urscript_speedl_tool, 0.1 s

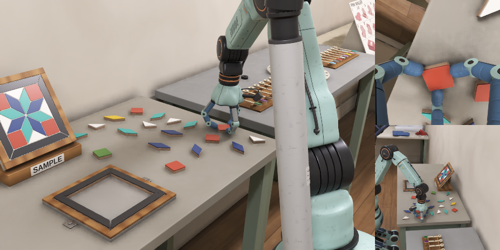R 140 594 1319, -1 100 1, -61 0 -79, 41, tips 0 -30 133, 24 14 132, -24 13 132. Base. Camera 597, 2 40 91, 100 -5 0

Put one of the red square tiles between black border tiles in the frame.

speedl(in_tool([0.004, 0.035, -0.067, 0.00, 0.00, 0.04]), a=5)
rq_move(208)
set_thumb([0.000, 0.000, 0.000])
set_index([0.000, 0.000, 0.000])
set_middle([0.000, 0.000, 0.000])
set_base([0.000, 0.000, 0.00])
